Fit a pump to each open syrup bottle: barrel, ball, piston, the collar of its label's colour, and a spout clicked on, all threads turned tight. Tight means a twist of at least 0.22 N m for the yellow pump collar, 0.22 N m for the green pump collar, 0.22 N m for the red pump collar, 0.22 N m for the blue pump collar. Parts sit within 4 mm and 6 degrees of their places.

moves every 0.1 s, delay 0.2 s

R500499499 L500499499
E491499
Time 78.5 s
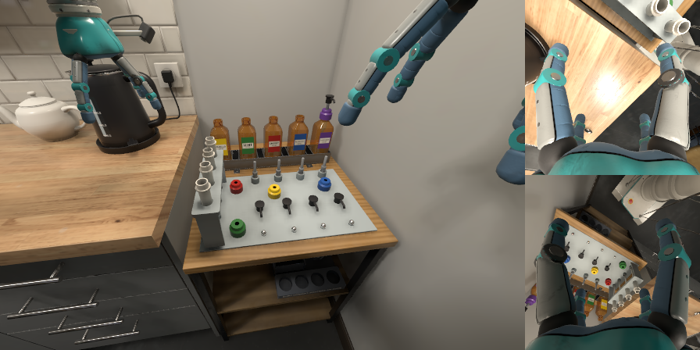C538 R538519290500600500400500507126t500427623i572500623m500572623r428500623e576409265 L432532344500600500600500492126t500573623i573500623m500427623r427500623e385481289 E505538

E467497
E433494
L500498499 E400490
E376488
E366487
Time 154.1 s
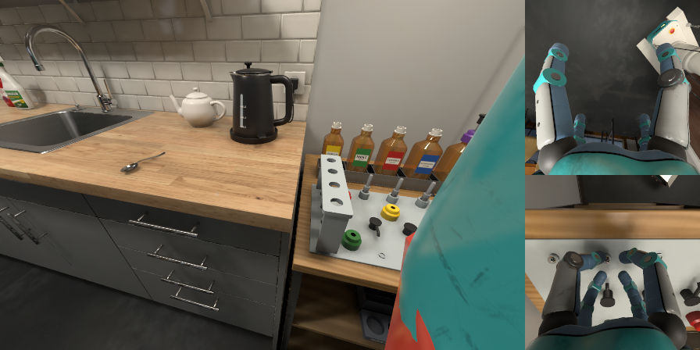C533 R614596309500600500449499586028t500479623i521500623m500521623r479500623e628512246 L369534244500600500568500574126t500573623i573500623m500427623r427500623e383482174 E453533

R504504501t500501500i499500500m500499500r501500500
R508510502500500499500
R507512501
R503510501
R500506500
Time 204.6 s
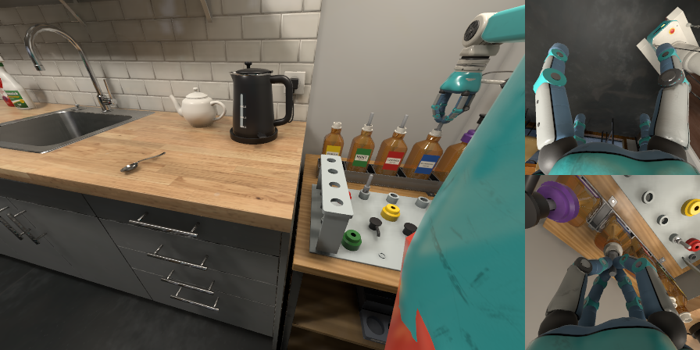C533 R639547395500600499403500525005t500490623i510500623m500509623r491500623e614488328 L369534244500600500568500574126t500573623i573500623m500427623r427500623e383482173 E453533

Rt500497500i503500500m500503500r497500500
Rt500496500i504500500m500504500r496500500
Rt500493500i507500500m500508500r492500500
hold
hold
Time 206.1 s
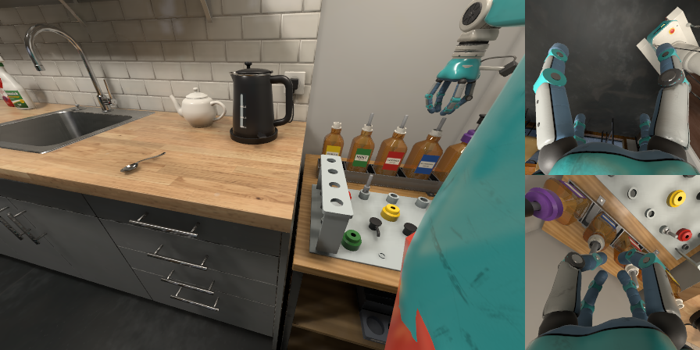C533 R630539391501600499407502536024t500481623i519500623m500519623r481500623e620485321 L369534244500600500568500574126t500573623i573500623m500427623r427500623e383482174 E453533

R462529485500517501500
R463531486500517500500
R464531486500516500500
R464532486501516501500
R465532486501516501500
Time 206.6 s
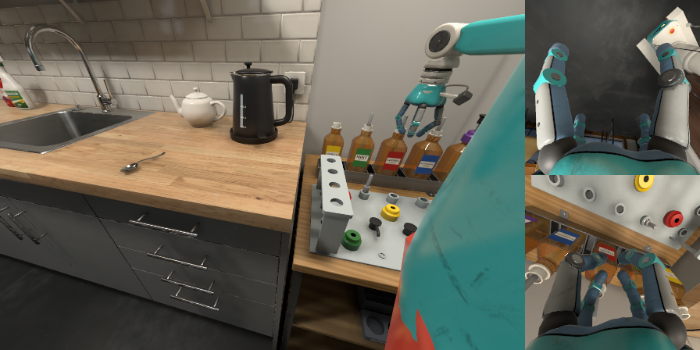C533 R609553383501600499422501563024t500481623i519500623m500519623r481500623e624493314 L369534244500600500568500574126t500573623i573500623m500427623r427500623e383482174 E453533

R466532486500516501500
R468532488500515501500
R472532490500513500500
R481527492500509500500
R491519496500505500500
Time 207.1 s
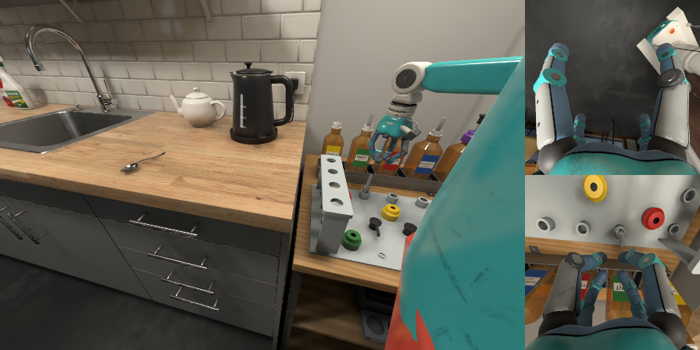C533 R590571376500600500443500582024t500481623i519500623m500519623r481500623e621505312 L369534244500600500568500574126t500573623i573500623m500427623r427500623e383482173 E453533

R498509498
R500502499
hold
hold
R502506500t500502499i497500499m500496499r504500499
R503514499t500506497i492500496m500491496r509500496
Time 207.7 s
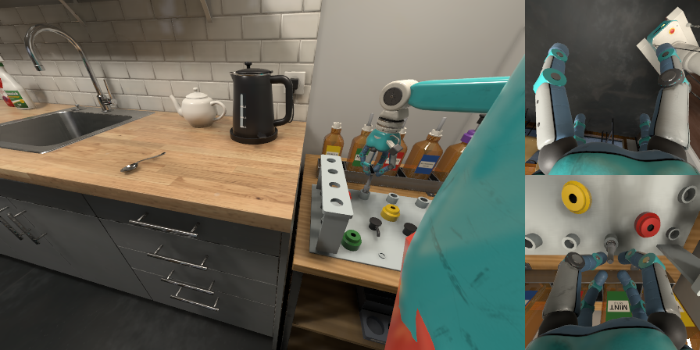C533 R586579375500600499449500586024t500481623i519500623m500519623r481500623e618511312 L369534244500600500568500574126t500573623i573500623m500427623r427500623e383482173 E453533

R503516499t500502499i498500499m500497499r503500499
R502513499t500504499i495500498m500494498r505500498
R500507500t500505498i493500497m500493497r507500497
R500502500i492500497
Rt500497502i504500503m500505503r495500503
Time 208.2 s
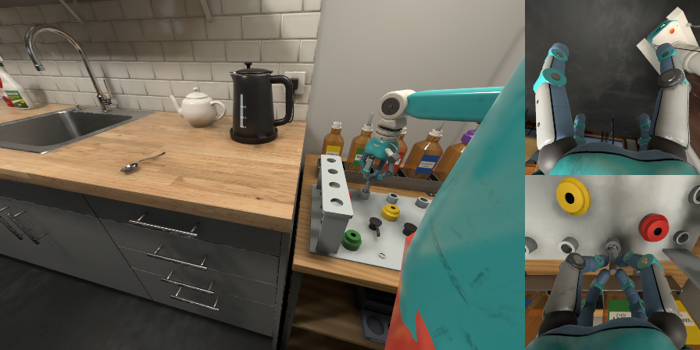C533 R587585375500600499449501586015t500485622i514500621m500514621r486500621e617514311 L369534244500600500568500574126t500573623i573500623m500427623r427500623e383482173 E453533

Ri506500503m500505503r495500503
Rt500499500i500500501m500499500r501500500
Rt500506498i492500496m500491496r509500496
Rt500502501i499500501m500499501r501500501
Rt500501502i499500502m500499502r501500502
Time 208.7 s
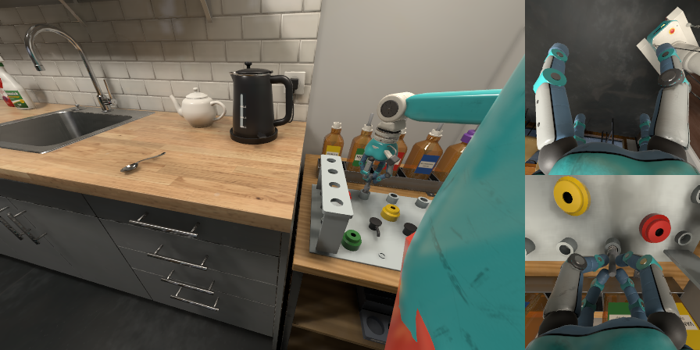C533 R587586375500600499449500586015t500485622i514500622m500513622r486500622e616514311 L369534244500600500568500574126t500573623i573500623m500427623r427500623e383482173 E453533

Rt500498501i501500501m500502501r499500501
Rt500505498i492500497m500493497r507500497
Rt500508496i488500494m500489494r512500494
Rt500504501i501500501m500500501r498500501
Rt500501500i498500499m500499500r502500499
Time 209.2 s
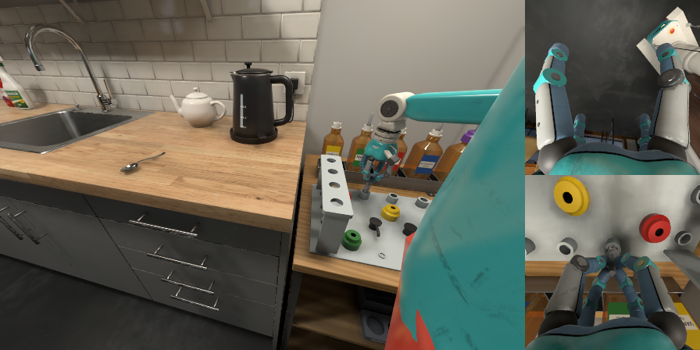C533 R587586375500600499449501586009t500488623i511500622m500510622r490500622e616514311 L369534244500600500568500574126t500573623i573500623m500427623r427500623e383482173 E453533

Rt500504497i493500496m500494496r507500496
Rt500506496i489500494m500490494r511500494
R500497500t500506496r510500495
R500488499i491500495r509500495
R500477500
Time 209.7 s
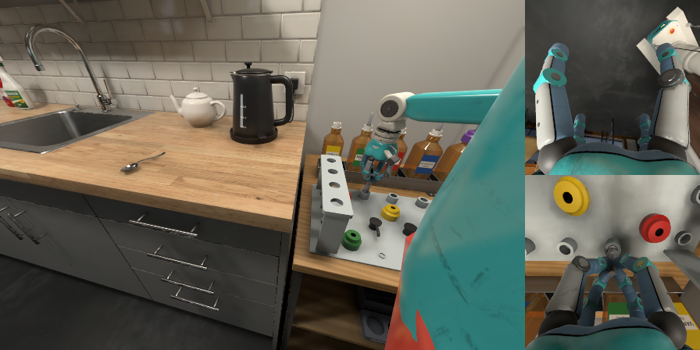C533 R587586375500600499449501586006t500489622i510500622m500508621r491500622e616514311 L369534244500600500568500574126t500573623i573500623m500427623r427500623e383482173 E453533

R498464506t500505497
R495455514
R491452522
R488454528
R487455531
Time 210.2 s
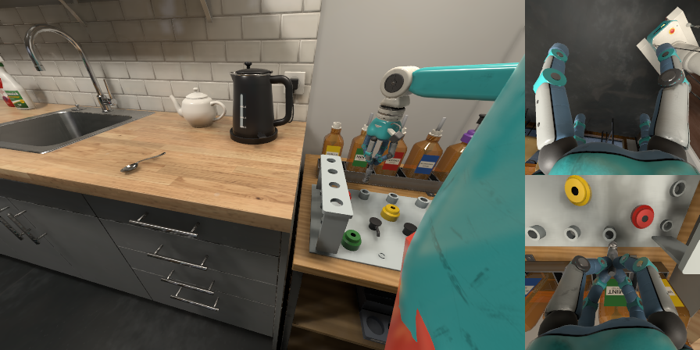C533 R585569379500600500449500586005t500489622i510500622m500508621r491500622e618508314 L369534244500600500568500574126t500573623i573500623m500427623r427500623e383482174 E453533

R487456531
R488455531501500500500
R488456531
R487457532501501500500
R486460534
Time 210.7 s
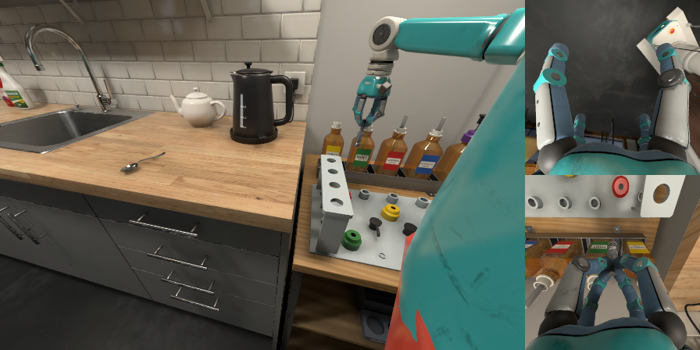C533 R578546395500600500449500586005t500489622i510500622m500508621r491500622e610498329 L369534244500600500568500574126t500573623i573500623m500427623r427500623e383482173 E453533

R486467537
R486478537501500499500
R487490530
R491499521501500500500
R496501511
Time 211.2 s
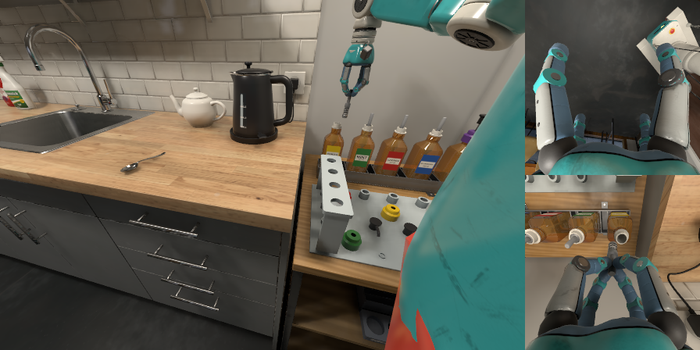C533 R570530414500600500449500586005t500489622i510500622m500508621r491500622e590488344 L369534244500600500568500574126t500573623i573500623m500427623r427500623e383482173 E453533

hold
hold
hold
R497502492
R494505485
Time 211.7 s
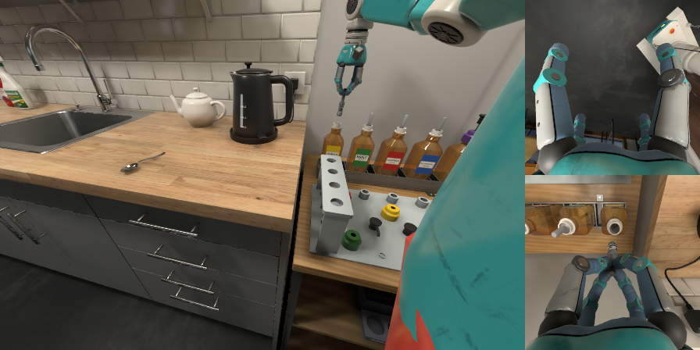C533 R568531418500600500449500586005t500489622i510500622m500508621r491500622e582487348 L369534244500600500568500574126t500573623i573500623m500427623r427500623e383482173 E453533

R495507483
R497508487
R498508493
R499508498
R500504499
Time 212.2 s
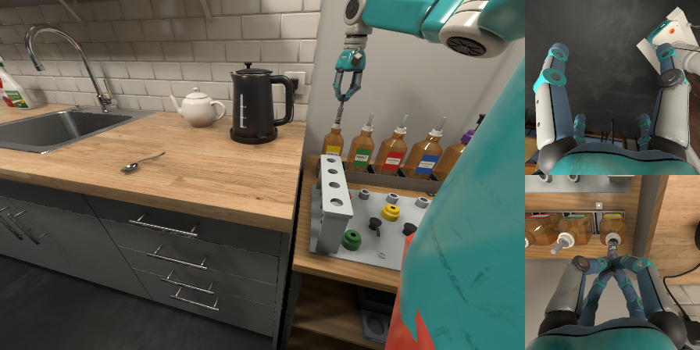C533 R566535412500600501449499586005t500489622i510500622m500508621r491500622e589491344 L369534244500600500568500574126t500573623i573500623m500427623r427500623e383482174 E453533

hold
hold
hold
R501505501499500500500
R501511501
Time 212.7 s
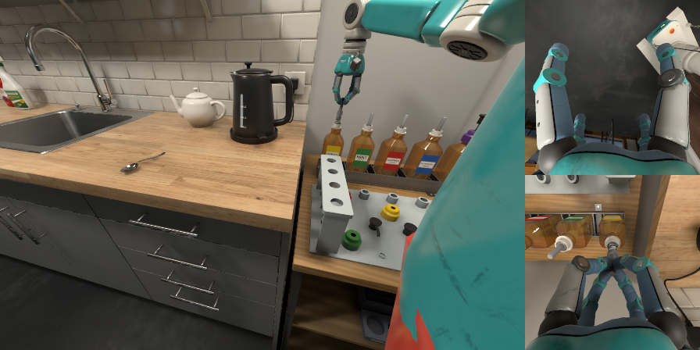C533 R566536412500600501449499586005t500489622i510500622m500508621r491500622e589492344 L369534244500600500568500574126t500573623i573500623m500427623r427500623e383482173 E453533

R500517501498500500500
R501519501
R501517501499500500500
R501513500499500500500t500504498i493501497m500494497r506501497
R500506500t500501499i498500499m500498499r502500499
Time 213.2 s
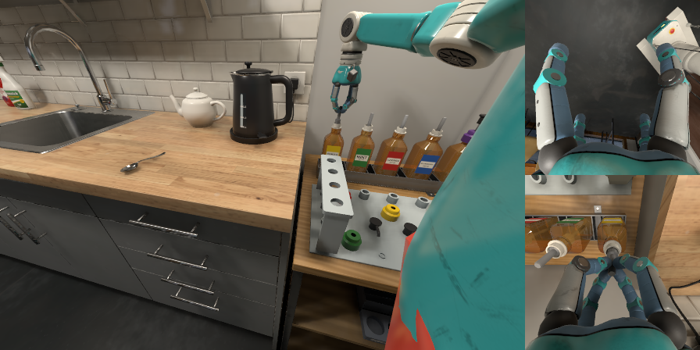C533 R566545412500600498449502586005t500489622i510500622m500508621r491500622e586495344 L369534244500600500568500574126t500573623i573500623m500427623r427500623e383482173 E453533

Rt500499500i501500500m500501500r499500500
Rt500498500i502500500m500502500r498500500
Rt500497500i503500500m500503500r497500500
Rt500496500i504500500m500504500r496500500
Rt500495501i506500501m500507501r493500501
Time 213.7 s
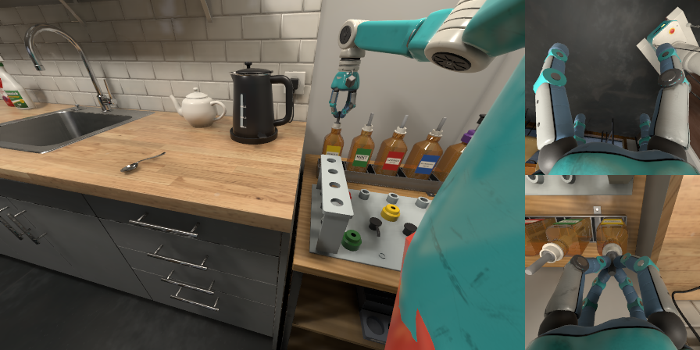C533 R566547413500600497449502586009t500487622i512500622m500510622r489500622e585496344 L369534244500600500568500574126t500573623i573500623m500427623r427500623e383482173 E453533

Rt500496501m500507501
Rt500497501i504500501r495500501
hold
R501497500i502500500
R501489500t500499500m500501500r499500500
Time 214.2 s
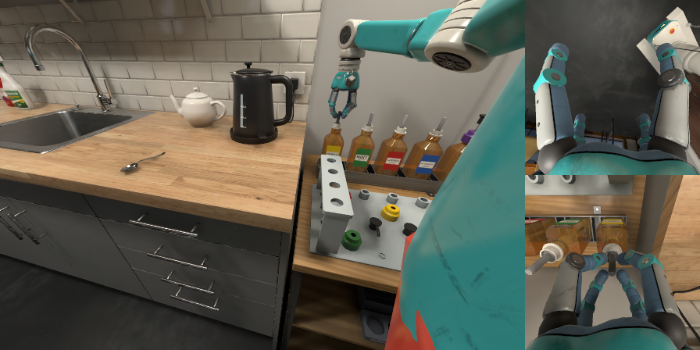C533 R566547413500600497449502586022t500482623i518500623m500517623r482500623e585496344 L369534244500600500568500574126t500573623i573500623m500427623r427500623e383482173 E453533

R501479498t500496500i504500500m500505500r496500500
R505474488500499500500t500493500i507500500m500508500r493500500
R511477477500498500500t500496500i504500500m500504500r496500500
R516491466500496501500t500490500i511500500m500510500r489500500
R519505458500495501500t500496500i504500500m500504500r496500500
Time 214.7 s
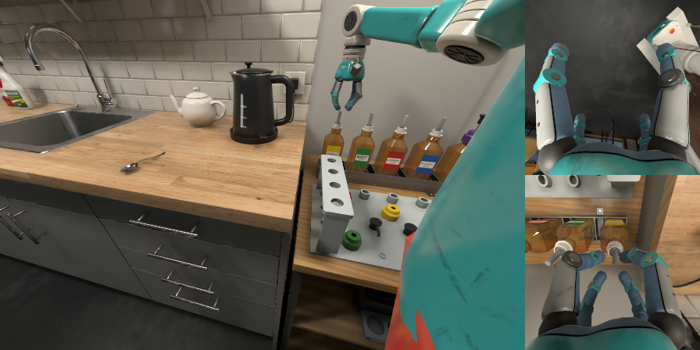C533 R567539410500600497448502585033t500477623i522500623m500523623r478500623e589494343 L369534244500600500568500574126t500573623i573500623m500427623r427500623e383482173 E453533

R520519457500495500500t500489500i511500500m500511500r489500500
R519528459500495500500t500491500i510500500m500510500r490500500
R518534462499496501500
R517536464499496501500
R517537464500495500500
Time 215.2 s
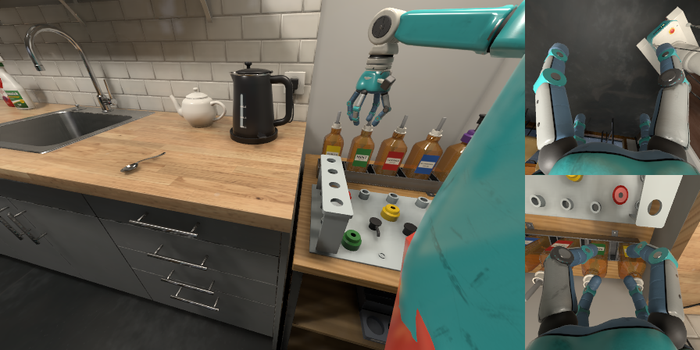C533 R577547389500600499441501581056t500465623i534500623m500534623r466500623e611496328 L369534244500600500568500574126t500573623i573500623m500427623r427500623e383482174 E453533

R516537465500495500500
R516537465500495500500
R516537465500496500500
R517537465500496501500
R516537466500495501500
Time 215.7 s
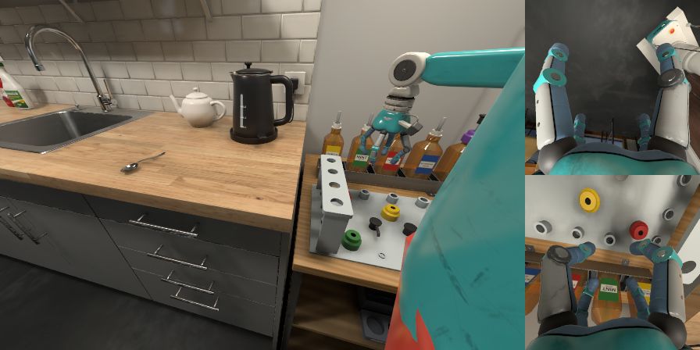C533 R586567370500600499434501575061t500463623i538500623m500537623r462500623e622504311 L369534244500600500568500574126t500573623i573500623m500427623r427500623e383482173 E453533

R515538468501496500500
R513537472501496500500
R509530481
R505521490
R502511496
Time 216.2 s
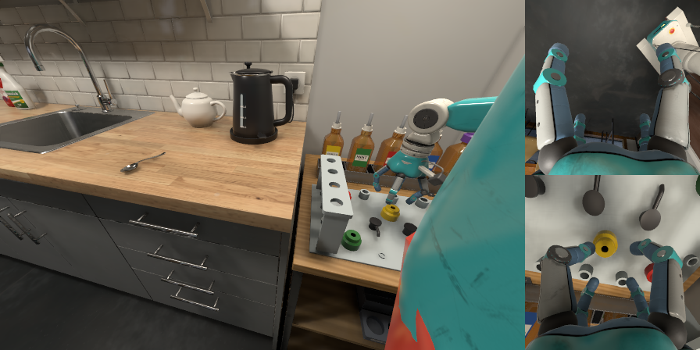C533 R594587354499600500429500570061t500463623i538500623m500537623r462500623e628510295 L369534244500600500568500574126t500573623i573500623m500427623r427500623e383482174 E453533

hold
hold
R500499500
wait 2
R502504501t500501500i499500500m500499500r501500500
R504510502501499499500m500500501
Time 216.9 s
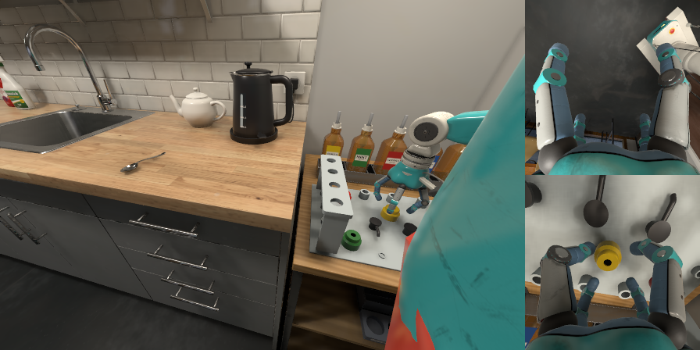C533 R595592352499600500429500570061t500463623i538500623m500537623r462500623e627513293 L369534244500600500568500574126t500573623i573500623m500427623r427500623e383482173 E453533

R505515502t500506499i492500499m500492499r508500499
R504517501t500501500i499500500m500499500r501500500
R502515501
R501511500
R500506500
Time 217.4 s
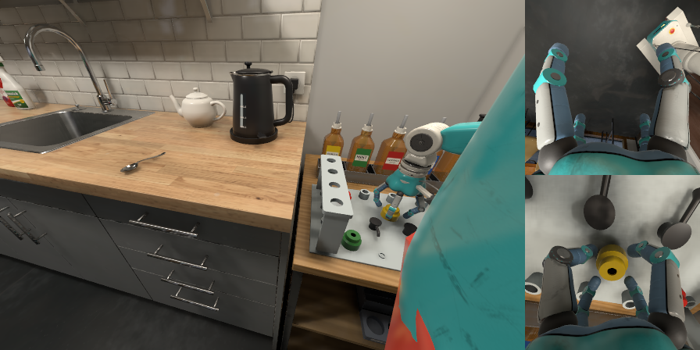C533 R597599353500600501428500570055t500466623i534500623m500534623r466500623e625516293 L369534244500600500568500574126t500573623i573500623m500427623r427500623e383482173 E453533

hold
hold
R500498499t500505500i496500500m500496500r504500500
Ri495500500r505500500
Rt500505500m500496500
Rt500505500i495500500m500496500r505500500
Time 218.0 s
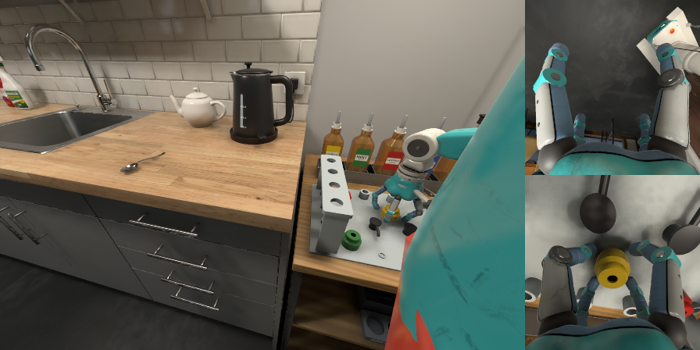C533 R597602353500600501428500570057t500465623i535500623m500535623r465500623e624517293 L369534244500600500568500574126t500573623i573500623m500427623r427500623e383482173 E453533

Rt500505500i495500500m500496500r505500500
Rt500505500i495500500m500496500r505500500
Rt500505500i495500500m500496500r505500500
Rt500505500i495500500m500496500r505500500
Rt500501500i499500500m500500501r501500500
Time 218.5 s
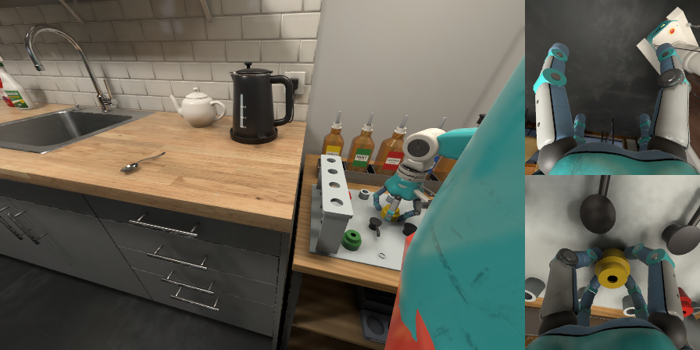C533 R597601353500600501428500570042t500473623i528500623m500529623r472500623e624517293 L369534244500600500568500574126t500573623i573500623m500427623r427500623e383482173 E453533

Rt500509496i487500495m500488496r513500495
Rt500517491i476500488m500476488r524500488
Rt500523488i468500482m500468482r532500482
R500497500
R500488500t500521489i470500483m500470484r530500483
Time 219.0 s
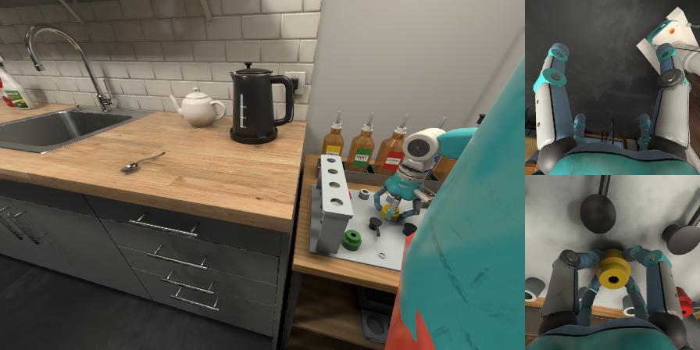C533 R597601353500600501428500570037t500477623i525500622m500527622r475500622e624517293 L369534244500600500568500574126t500573623i573500623m500427623r427500623e383482173 E453533

R500476501
R497464508
R493456517
R488455527
R485456533
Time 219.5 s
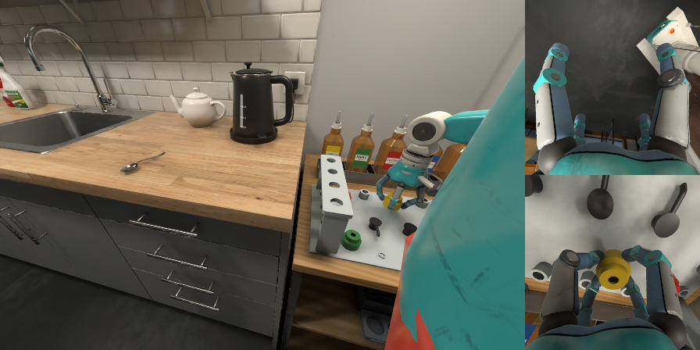C533 R596590355500600501428500570036t500477623i525500622m500526622r475500622e627513294 L369534244500600500568500574126t500573623i573500623m500427623r427500623e383482174 E453533

R485458536
R485459536
R485458536
R485459536
R485459536501500499500
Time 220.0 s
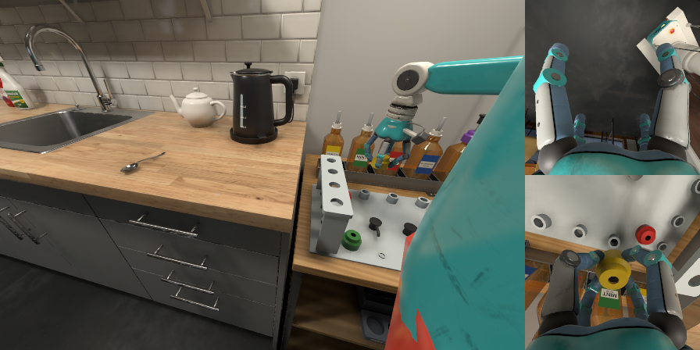C533 R587567374500600501428500570036t500477623i525500622m500526622r475500622e623504309 L369534244500600500568500574126t500573623i573500623m500427623r427500623e383482173 E453533

R485458536
R485459536
R485460537
R484464540
R483469543501501500500
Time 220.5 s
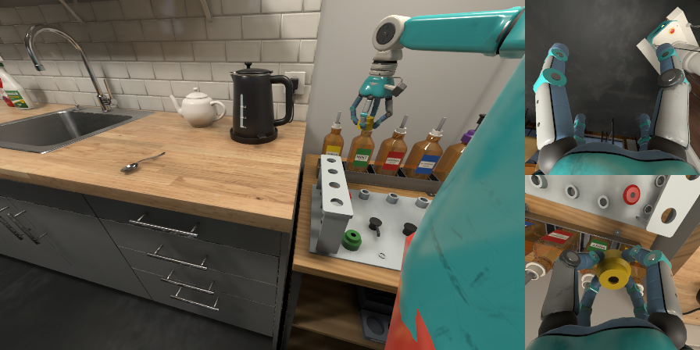C533 R579546393501600501428500569036t500477623i525500622m500526622r475500622e613495327 L369534244500600500568500574126t500573623i573500623m500427623r427500623e383482173 E453533

R482479543
R483490541
R487498532
R491501521
R495501510
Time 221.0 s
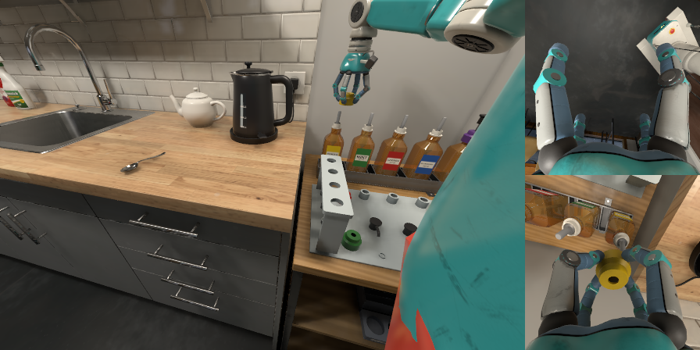C533 R570536415501600500428500570036t500477623i525500622m500526622r475500622e590490344 L369534244500600500568500574126t500573623i573500623m500427623r427500623e383482173 E453533

hold
R501499500
hold
R500499498t500520490i472501485m500471485r529501485
R498503491t500519491i473501487m500473487r527501487
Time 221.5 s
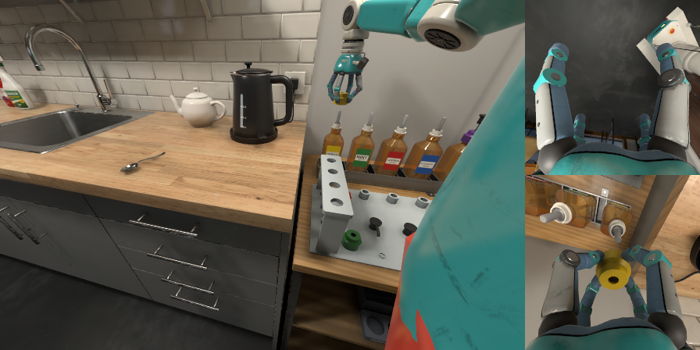C533 R568537419501600501428500570036t500477623i525500622m500526622r475500622e581488348 L369534244500600500568500574126t500573623i573500623m500427623r427500623e383482173 E453533

R497509484501500500500t500517492i475501488m500475488r525501488
R498518483501500501500i476501488r524501488
R499524487t500516492i477501489m500476489r523501489
R499524493i477501489m500477489r523501489
R499520498t500516493i477501490m500477490r523501490
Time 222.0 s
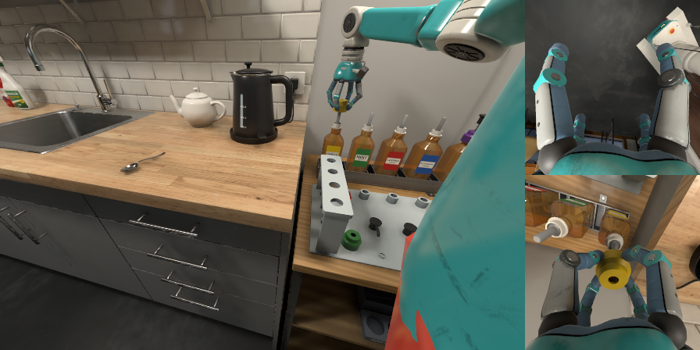C533 R567542413500600502428499570036t500477623i525500622m500527622r475500622e588493344 L369534244500600500568500574126t500573623i573500623m500427623r427500623e383482174 E453533

R500518499t500515493i478501490r522501490
R501517498
R501515499
R501512499t500512495i483501493m500483493r517501493
R500506500t500504498i494500498m500494498r506500498
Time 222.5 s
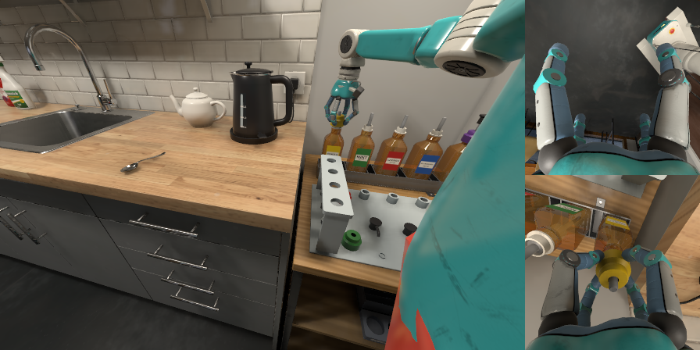C533 R566554412500600502428499570037t500477623i525500623m500527622r475500622e589498342 L369534244500600500568500574126t500573623i573500623m500427623r427500623e383482173 E453533

Rt500499500i501500500m500501500r499500500
Rt500498500i502500500m500502500r498500500
Rt500497500i503500500m500503500r497500500
Rt500496500i504500500m500504500r496500500
Rt500493500i506500500m500506500r494500500
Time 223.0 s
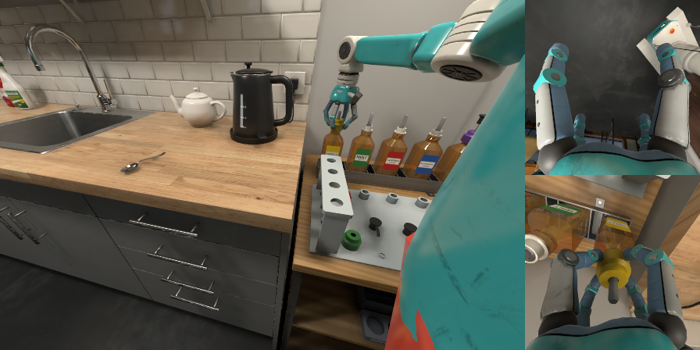C533 R566556412500600502428499570041t500474623i527500623m500529623r473500623e588500342 L369534244500600500568500574126t500573623i573500623m500427623r427500623e383482173 E453533

R501498499m500503500r496500500
Ri503500500
hold
R501498500500496500500
R501498500500480499500
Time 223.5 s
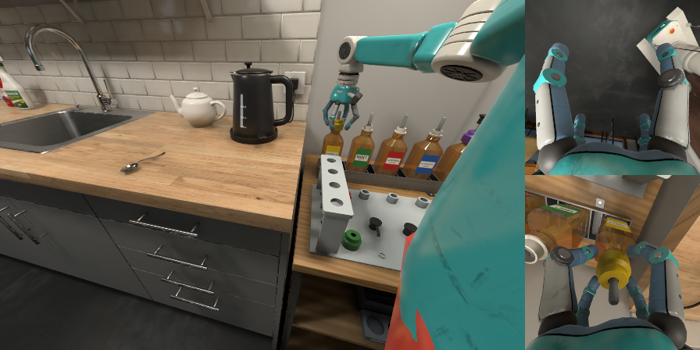C533 R566556412500600502428499570053t500467623i533500623m500533623r467500623e588500342 L369534244500600500568500574126t500573623i573500623m500427623r427500623e383482173 E453533

R500499500500463499500
R500499499499454499500
R500498499499452500500
R501498500499452500500
R501498500500452499500
